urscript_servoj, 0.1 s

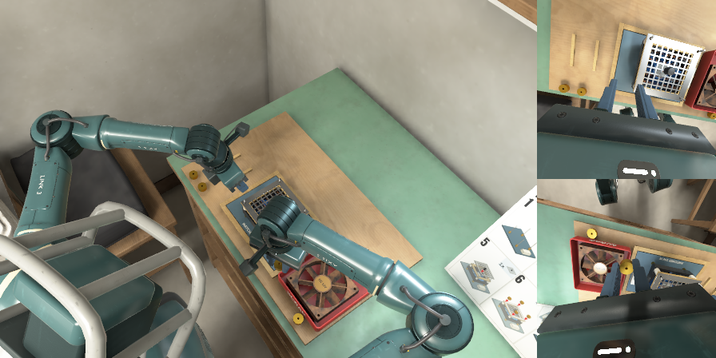R joints 101 33 -92 119 -80 89 -95, 355 -81 947, 0 1 -100, -1 100 1, 22. L joints 97 39 -92 107 -96 78 45, 488 109 942, 27 -13 -95, -42 -91 0, 32. Torso joints 331. Base. Camera 39 -272 1854, 45 30 -84, 51 -86 -3
servoj([1.7628, 0.5737, -1.6051, 2.0834, -1.3918, 1.5474, -1.6510]) # right
rq_move(205) # right
servoj([1.6918, 0.6752, -1.6090, 1.8705, -1.6822, 1.3598, 0.7825]) # left
rq_move(180) # left
set_torso([0.331])
set_base([0.000, 0.000, 0.0000])

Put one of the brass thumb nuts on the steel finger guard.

servoj([1.7378, 0.4399, -1.5809, 1.8872, -1.4019, 1.5789, -2.1450]) # right
rq_move(214) # right
servoj([1.6974, 0.7698, -1.6172, 1.8089, -1.5662, 1.4547, 0.6094]) # left
set_base([0.000, 0.000, -0.0001])
